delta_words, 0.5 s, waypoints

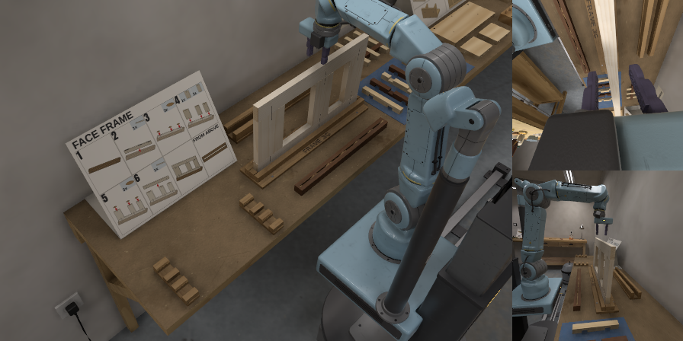R 179 831 1107, 0 100 0, -69 0 72, 40. Base. Camera 1158, 0 76 65, 100 0 0

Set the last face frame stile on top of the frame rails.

R right 59 up 32 near 62 tipaway 0 B500500500
